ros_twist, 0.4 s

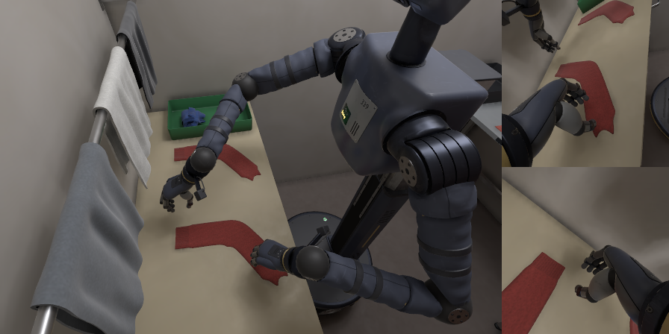R 629 7 886, 0 0 -100, 100 5 0, 38, tips 15 21 124, 21 73 125, 4 73 125, -12 74 122, -28 76 110. L 358 220 861, 0 0 -100, -69 72 0, 43, tips 15 -18 125, 21 -76 125, 4 -76 126, -13 -77 122, -27 -79 109. Base. Camera 463 497 1636, -9 -64 -76, -99 14 0

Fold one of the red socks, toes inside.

right_twist: {linear: {x: 0.004, y: 0.160, z: -0.060}, angular: {x: 0.00, y: 0.00, z: 0.00}}
right_gripper: {position: 0.038}
right_thumb: {thumb_x: 0.000, thumb_y: 0.000, thumb_z: 0.000}
right_index: {index_x: 0.000, index_y: 0.000, index_z: 0.000}
right_middle: {middle_x: 0.000, middle_y: 0.000, middle_z: 0.000}
right_ring: {ring_x: 0.000, ring_y: 0.000, ring_z: 0.000}
right_little: {little_x: 0.000, little_y: 0.000, little_z: 0.000}
left_twist: {linear: {x: -0.008, y: 0.003, z: -0.011}, angular: {x: 0.00, y: 0.02, z: -0.09}}
left_gripper: {position: 0.044}
left_thumb: {thumb_x: 0.000, thumb_y: 0.000, thumb_z: 0.000}
left_index: {index_x: 0.000, index_y: 0.000, index_z: 0.000}
left_middle: {middle_x: 0.000, middle_y: 0.000, middle_z: 0.000}
left_ring: {ring_x: 0.000, ring_y: 0.000, ring_z: 0.000}
left_little: {little_x: 0.000, little_y: 0.000, little_z: 0.000}
cmd_vel: {linear: {x: 0.000, y: 0.000}, angular: {z: 0.000}}
